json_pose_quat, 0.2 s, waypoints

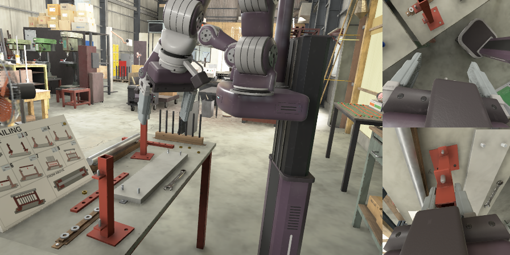R 502 -389 216, 1 14 -99, -100 8 0, 34. L 295 402 394, 17 -30 -94, -85 -53 1, 94. Base. Camera 214 1034 527, 3 -97 -24, -100 -4 5
{"right": {"position": [0.502, -0.389, 0.216], "rotation": [0.051, -0.676, 0.733, 0.046], "gripper": 0.034}, "left": {"position": [0.295, 0.402, 0.394], "rotation": [0.089, 0.861, -0.478, 0.151], "gripper": 0.094}, "base": [0.000, 0.000, 0.000]}

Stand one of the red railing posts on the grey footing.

{"right": {"position": [0.502, -0.379, 0.256], "rotation": [0.051, -0.720, 0.691, 0.040], "gripper": 0.024}, "left": {"rotation": [0.089, 0.863, -0.474, 0.149]}, "base": [0.001, 0.000, 0.000]}
